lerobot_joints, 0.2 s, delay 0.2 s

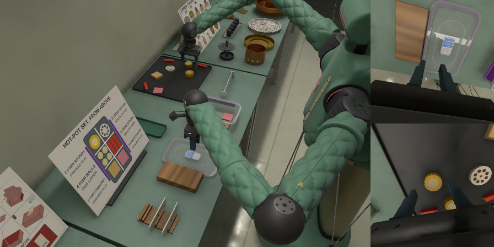R joints 113 50 -125 101 -78 71 -38, 794 -329 895, 0 0 -100, 99 -13 0, 68. L joints 104 69 -101 127 -85 88 49, 603 332 962, 0 -1 -100, -14 -99 1, 31. Torso joints 582. Base. Camera 408 1195 1863, 19 -72 -67, -97 -26 0
{"right_j1.pos": 113.4, "right_j2.pos": 49.9, "right_j3.pos": -124.6, "right_j4.pos": 100.9, "right_j5.pos": -78.1, "right_j6.pos": 71.4, "right_j7.pos": -37.7, "right_grip.pos": 62, "left_j1.pos": 104.4, "left_j2.pos": 68.9, "left_j3.pos": -101.1, "left_j4.pos": 126.9, "left_j5.pos": -84.6, "left_j6.pos": 88.3, "left_j7.pos": 49.3, "left_grip.pos": 28, "t1.pos": 582.1, "forward.pos": 0.0, "left.pos": 0.0, "turn_left.pos": 0.0}

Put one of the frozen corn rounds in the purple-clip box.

{"right_j1.pos": 113.1, "right_j2.pos": 50.0, "right_j3.pos": -125.0, "right_j4.pos": 100.7, "right_j5.pos": -78.6, "right_j6.pos": 70.9, "right_j7.pos": -38.0, "right_grip.pos": 62, "left_j1.pos": 104.5, "left_j2.pos": 68.9, "left_j3.pos": -101.1, "left_j4.pos": 126.9, "left_j5.pos": -84.6, "left_j6.pos": 88.4, "left_j7.pos": 49.3, "left_grip.pos": 28, "t1.pos": 581.8, "forward.pos": 0.1, "left.pos": -0.1, "turn_left.pos": 0.0}
